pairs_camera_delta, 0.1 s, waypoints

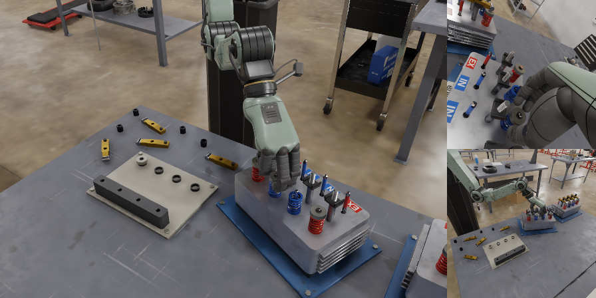R 110 51 823, 1 80 61, 26 58 -77, 36, tips 20 28 149, 31 84 150, 8 83 150, -13 50 74. Base. Camera 703, -1 -79 -61

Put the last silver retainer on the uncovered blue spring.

position x=-6 y=-15 z=-6 rotation rx=-0.2 ry=+0.1 rz=-0.2 grip=-1 thumb thumb_x=+0 thumb_y=+0 thumb_z=+0 index index_x=+0 index_y=+0 index_z=+0 middle middle_x=+0 middle_y=-1 middle_z=+0 ring ring_x=+0 ring_y=-2 ring_z=+6
